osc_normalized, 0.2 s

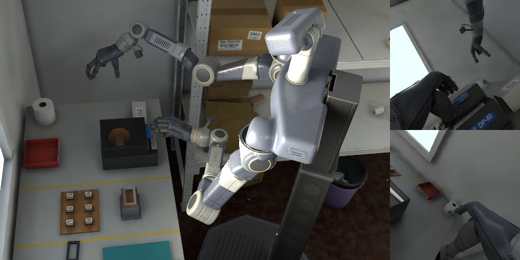R 764 -137 202, 16 13 -98, 75 62 21, 96, tips 15 -10 124, 23 99 126, 6 104 125, -10 40 66, -21 39 59. L 484 -7 130, 82 11 -56, -56 -7 -83, 35, tips 15 -22 124, 21 -72 125, 4 -72 125, -12 -73 122, -27 -75 109. Base. Camera 12 1250 1549, 17 -67 -72, -95 -32 7

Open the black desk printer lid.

[0.000, 0.000, 0.000, 0.000, 0.000, 0.000, -1.00, 0.000, 0.000, 0.000, 0.000, 0.000, 0.000, 0.000, 0.000, 0.000, 0.000, 0.000, 0.000, 0.000, 0.000, 0.000, 0.053, 0.012, -0.016, 0.000, 0.000, 0.000, 0.26, 0.000, 0.000, 0.000, 0.000, 0.000, 0.000, 0.000, 0.000, 0.000, 0.000, 0.000, 0.000, 0.000, 0.000, 0.000, 0.000, 0.000, 0.000]
